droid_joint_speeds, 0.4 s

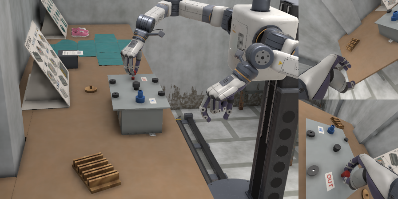R joints 97 50 -100 109 80 -49 20, 552 -129 152, 0 0 -100, 72 69 0, 15, tips 15 30 124, 24 60 125, 7 60 125, -10 43 56, -22 41 51. L joints 105 111 -89 124 85 -69 14, 379 481 218, 0 0 -100, -100 0 0, 42, tips 15 -18 124, 24 -76 126, 7 -75 126, -10 -40 66, -22 -40 59. Torso joints 654. Base. Camera 792 1525 752, -17 -90 -40, -98 18 3

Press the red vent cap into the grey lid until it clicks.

[-0.05, 0.02, -0.01, 0.05, -0.15, 0.09, 0.07, 0.99, 0.000, 0.000, 0.000, 0.000, 0.000, 0.000, 0.000, 0.000, 0.000, 0.000, 0.000, 0.000, 0.000, 0.000, 0.000, 0.00, 0.00, 0.00, 0.00, 0.00, 0.00, 0.00, 0.56, 0.000, 0.000, 0.000, 0.000, 0.000, 0.000, 0.000, 0.000, 0.000, 0.000, 0.000, 0.000, 0.000, 0.000, 0.000, 0.000, 0.000, 0.000, 0.000]
